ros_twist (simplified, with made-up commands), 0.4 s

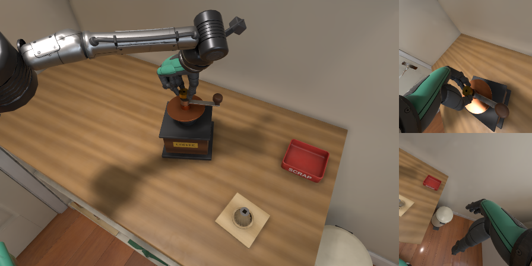R 441 -171 1130, 0 0 -100, 100 0 0, 96, tips 15 -12 123, 21 106 124, 4 106 125, -13 107 122, -28 104 102. L 566 367 1023, 0 0 -100, 0 -100 0, 19, tips 16 -30 124, 25 -63 125, 5 -63 125, -10 -43 56, -22 -42 51. Base. Camera 270 3 1429, 43 46 -78, 70 -71 -3

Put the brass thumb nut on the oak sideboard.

right_twist: {linear: {x: 0.000, y: 0.000, z: 0.000}, angular: {x: 0.00, y: 0.00, z: 0.00}}
right_gripper: {position: 0.096}
right_thumb: {thumb_x: 0.000, thumb_y: 0.000, thumb_z: 0.000}
right_index: {index_x: 0.000, index_y: 0.000, index_z: 0.000}
right_middle: {middle_x: 0.000, middle_y: 0.000, middle_z: 0.000}
right_ring: {ring_x: 0.000, ring_y: 0.000, ring_z: 0.000}
right_little: {little_x: 0.000, little_y: 0.000, little_z: 0.000}
left_twist: {linear: {x: 0.002, y: 0.001, z: 0.006}, angular: {x: -0.01, y: -0.01, z: 1.14}}
left_gripper: {position: 0.004}
left_thumb: {thumb_x: 0.000, thumb_y: 0.000, thumb_z: 0.000}
left_index: {index_x: 0.000, index_y: 0.000, index_z: 0.000}
left_middle: {middle_x: 0.000, middle_y: 0.000, middle_z: 0.000}
left_ring: {ring_x: 0.000, ring_y: 0.000, ring_z: 0.000}
left_little: {little_x: 0.000, little_y: 0.000, little_z: 0.000}
cmd_vel: {linear: {x: 0.000, y: 0.000}, angular: {z: 0.000}}
